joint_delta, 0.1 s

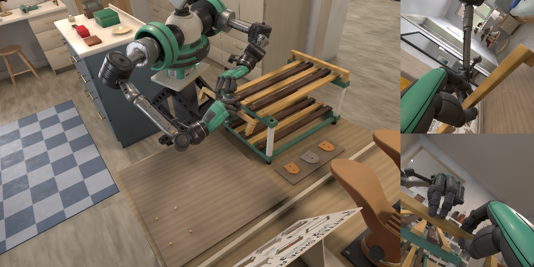R joints -40 110 13 82 41 80 55, 495 -326 288, 34 83 -45, 17 41 89, 10, tips 15 33 124, 23 59 125, 7 59 126, -10 43 55, -22 42 50. L joints 84 2 -74 78 109 -39 -55, 432 -291 289, 13 -57 -81, 33 80 -51, 22, tips 15 -28 125, 24 -63 126, 6 -67 125, -10 -40 66, -21 -39 59. Torso joints 247. Base. Camera 879 -975 839, -49 58 -65, 81 57 -11

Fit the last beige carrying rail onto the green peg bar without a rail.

R500500500500500500501490t503526489i499489496m499488495r500500500l500500500 L500500500500500500500490t500495500i500505500m500505500r500500500l500500500 B500500500
